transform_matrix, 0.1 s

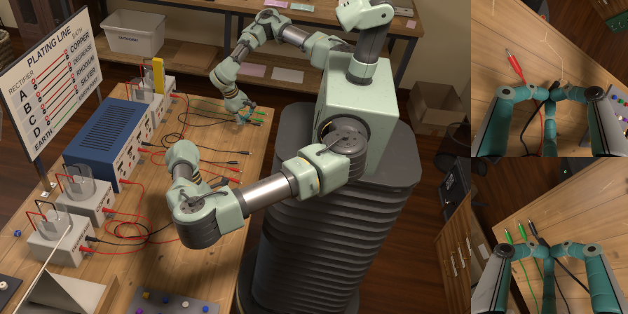R 349 -286 889, -35 -21 -91, 76 51 -41, 4, tips 0 -10 131, 9 4 133, -10 5 133. L 363 237 890, -35 19 -91, -80 45 40, 5, tips 0 10 131, 9 -4 132, -10 -5 132. Base. Camera 194 903 1829, 11 -71 -69, -98 -20 6
right matrix: -0.552 0.757 -0.349 0.349 0.834 0.510 -0.212 -0.286 0.017 -0.408 -0.913 0.889; gripper: 0.004; thumb: 0.000 -0.010 0.131; index: 0.009 0.004 0.133; middle: -0.010 0.005 0.133
left matrix: -0.491 -0.795 -0.355 0.363 -0.871 0.452 0.193 0.237 0.007 0.404 -0.915 0.890; gripper: 0.005; thumb: 0.000 0.010 0.131; index: 0.009 -0.004 0.132; middle: -0.010 -0.005 0.132
base: 0.000 0.000 0.000

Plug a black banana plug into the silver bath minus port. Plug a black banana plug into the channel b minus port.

right matrix: -0.863 0.481 -0.153 0.391 0.505 0.828 -0.243 -0.298 0.010 -0.287 -0.958 0.907; gripper: 0.000; thumb: 0.000 -0.007 0.129; index: 0.002 0.001 0.128; middle: -0.002 0.002 0.128
left matrix: -0.834 -0.530 -0.155 0.401 -0.552 0.800 0.234 0.214 0.000 0.280 -0.960 0.909; gripper: 0.000; thumb: 0.000 0.007 0.129; index: 0.000 -0.001 0.125; middle: -0.001 -0.002 0.125
